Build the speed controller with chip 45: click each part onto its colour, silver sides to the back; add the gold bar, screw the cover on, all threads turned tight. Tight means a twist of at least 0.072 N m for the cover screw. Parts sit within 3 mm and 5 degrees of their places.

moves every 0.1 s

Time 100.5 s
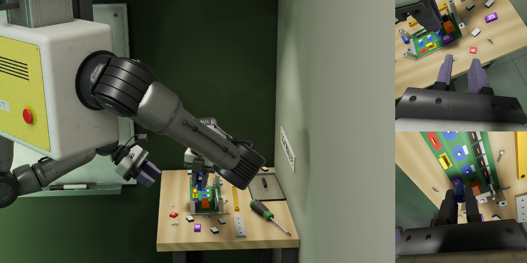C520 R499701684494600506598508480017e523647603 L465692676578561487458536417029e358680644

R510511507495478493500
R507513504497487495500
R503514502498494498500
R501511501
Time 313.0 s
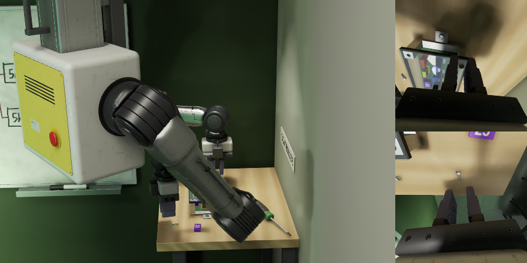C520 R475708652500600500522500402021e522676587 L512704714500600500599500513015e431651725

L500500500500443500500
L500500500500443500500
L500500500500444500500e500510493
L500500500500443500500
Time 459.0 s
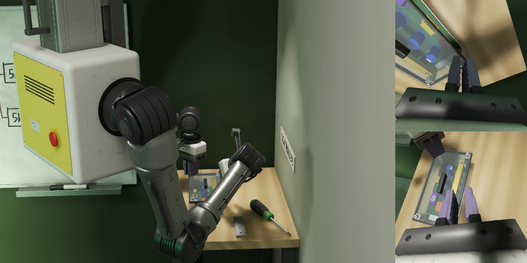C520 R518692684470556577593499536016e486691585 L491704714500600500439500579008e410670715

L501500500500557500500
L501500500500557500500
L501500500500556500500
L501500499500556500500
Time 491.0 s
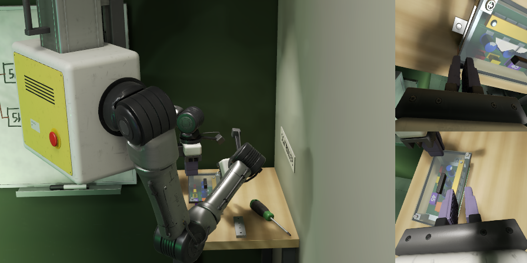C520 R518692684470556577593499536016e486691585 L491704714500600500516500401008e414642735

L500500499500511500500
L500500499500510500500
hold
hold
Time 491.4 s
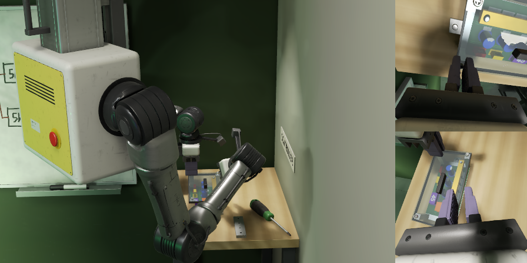C520 R518692684470556577593499536016e486691585 L491704714500600501503501400008e414641735

hold
L501500499499501500510
L500500499499501500508
hold
hold
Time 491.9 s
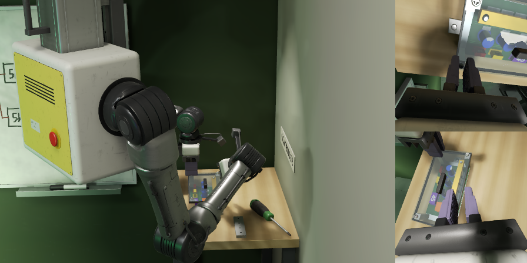C520 R518692684470557577593499536016e486691585 L491704714500600500502500400015e414641735

hold
L500500501
R497498501500500500535 L500498501
R492495501 L500496500
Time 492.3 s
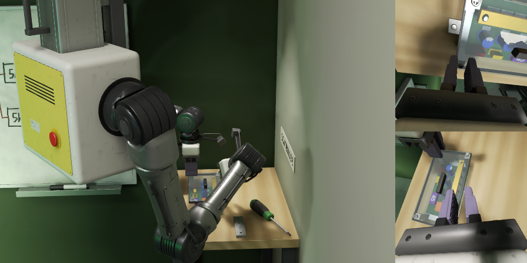C520 R518691684471557577593499536016e486691586 L491704714500600500502500400016e414641735

R483490502 L500491500
R472485504 L500485500
R466481506 L500482501
R464479506e490500500 L500485501
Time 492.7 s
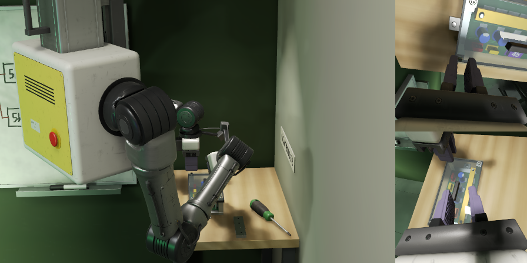C520 R508686686471557577593499536032e480691587 L491699714500600500502500400016e414639736

R469482505e499501497 L500490500
R479488502e500501498
R488493501
R494496501
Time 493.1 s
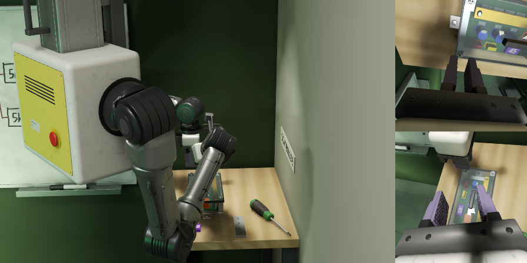C520 R498680687471557577593499536051e479691587 L492696713500600500502500400016e414638737

hold
hold
L504497502500495500534
L508494505500490500500
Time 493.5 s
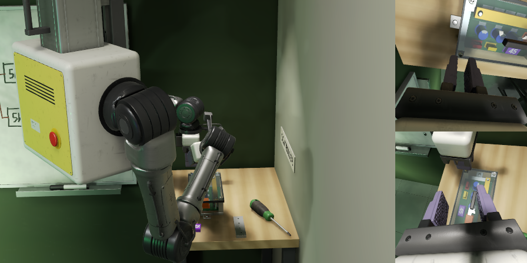C520 R498680687470557577593499536051e479691587 L492696714500600500504500400016e414638737

L516489509500483500500
R500500500 L523486512500476500500e519495499
L528482514500471500500
L529481516501469500500
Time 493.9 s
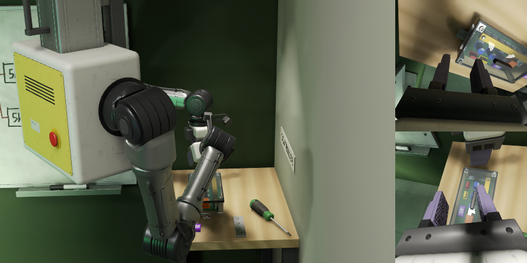C520 R498680687471557577593499536051e479691587 L501690718500600500535500406041e421636736

L527481515500470500500
L525483513500472500500
L519487510500479500500
L513492507501486500500
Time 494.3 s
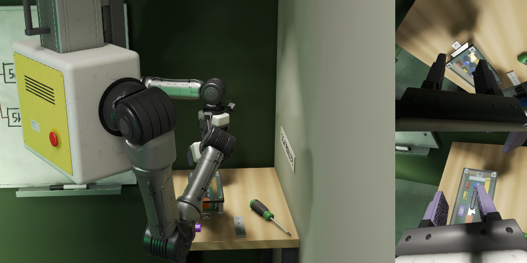C520 R498680687471557577593499536051e479691587 L511683724500600500568500427050e430635734

L506496503
L502499501500498500500
hold
hold
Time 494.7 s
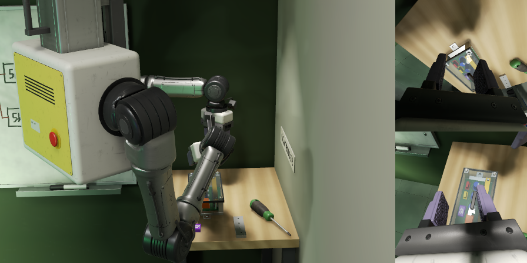C520 R498680687470557577593499536051e479691587 L512682724500600500572500431050e431635734

hold
hold
hold
hold
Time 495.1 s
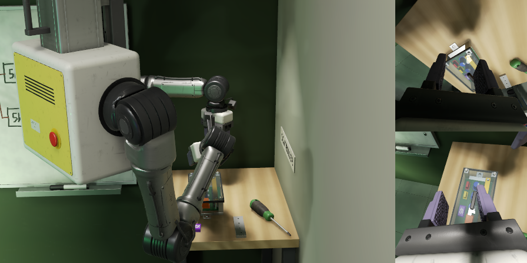C520 R498680687470557577593499536051e479691587 L512682724500600500572500431050e431635734

hold
hold
hold
hold
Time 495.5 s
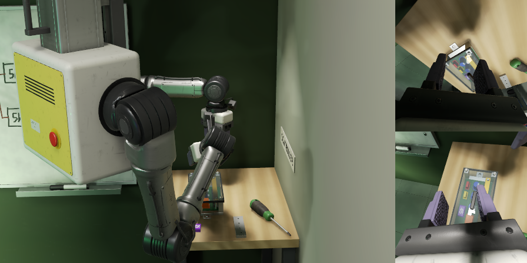C520 R498680687470557577593499536051e479691587 L512682724500600500572500431050e431635734

done
